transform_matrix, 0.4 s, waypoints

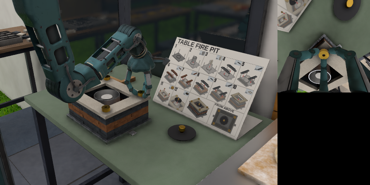R 425 146 131, 0 0 -100, -83 -56 0, 29, tips 0 -23 150, 22 13 152, -18 10 151. Base. Camera 15 -743 603, 37 82 -44, 91 -42 -2
matrix: 0.559 -0.829 0.003 0.425 -0.829 -0.559 0.003 0.146 -0.001 -0.004 -1.000 0.131; gripper: 0.029; thumb: 0.000 -0.023 0.150; index: 0.022 0.013 0.152; middle: -0.018 0.010 0.151
base: 0.000 0.000 0.000

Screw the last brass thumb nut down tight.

matrix: 0.636 -0.772 0.002 0.421 -0.772 -0.636 0.003 0.157 -0.001 -0.004 -1.000 0.160; gripper: 0.044; thumb: 0.000 -0.029 0.152; index: 0.027 0.016 0.152; middle: -0.027 0.015 0.152
